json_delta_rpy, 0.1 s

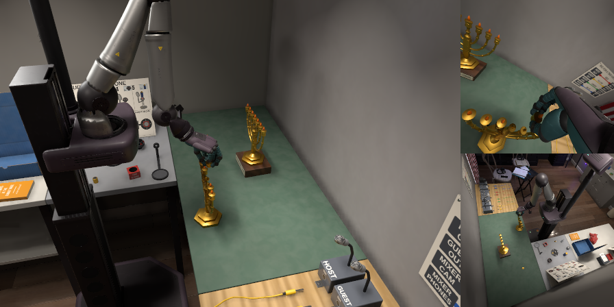R 377 -64 286, 8 -1 -100, 97 -25 8, 10, tips 15 34 124, 24 57 125, 5 61 124, -10 43 56, -22 42 51. Base. Camera 205 -1037 1024, 20 79 -58, 97 -24 0

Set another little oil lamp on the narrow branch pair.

{"arm": {"position": {"x": -0.6, "y": -1.6, "z": -12.1}, "rotation": {"roll": -0.5, "pitch": -0.2, "yaw": -1.1}, "grip": 0.00, "thumb": {"thumb_x": 0.0, "thumb_y": -1.0, "thumb_z": 1.0}, "middle": {"middle_x": 1.0, "middle_y": 0.1, "middle_z": 1.1}}}
